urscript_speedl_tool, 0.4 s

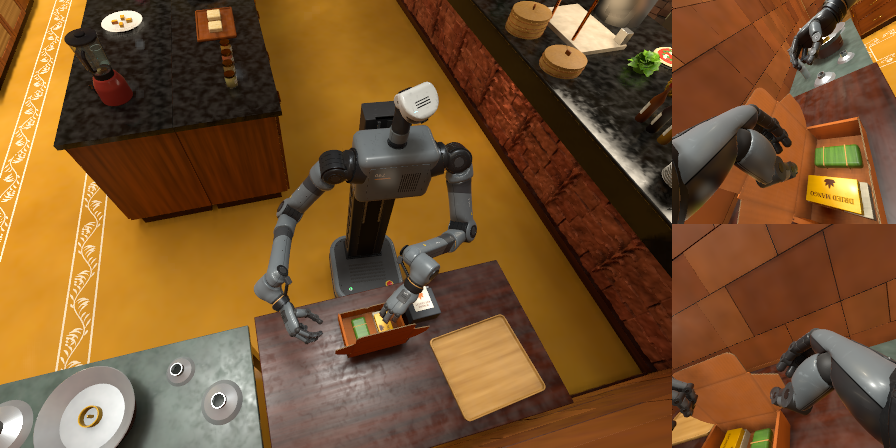R -40 1176 315, 89 44 -10, -5 -12 -99, 25, tips 18 25 122, 25 66 124, 6 67 124, -13 40 66. L 207 1196 375, -9 99 -14, 67 16 72, 24, tips 17 -27 124, 25 -67 125, 6 -67 125, -13 -40 67. Base. Camera 1419, 1 85 52, 100 -2 0

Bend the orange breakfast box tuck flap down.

speedl(in_tool([0.000, 0.087, 0.103, 0.56, -0.42, -0.13]), a=5) # right
rq_move(195) # right
set_thumb([-0.003, -0.006, 0.002]) # right
set_index([0.000, 0.005, 0.002]) # right
set_middle([0.000, 0.006, 0.001]) # right
set_ring([0.000, 0.000, 0.002]) # right
speedl(in_tool([0.000, -0.021, -0.093, 0.06, 0.26, -0.65]), a=5) # left
rq_move(186) # left
set_thumb([0.000, 0.000, 0.000]) # left
set_index([0.000, 0.000, 0.000]) # left
set_middle([0.000, 0.000, 0.000]) # left
set_ring([0.000, 0.000, 0.000]) # left
set_base([0.000, 0.000, 0.000])
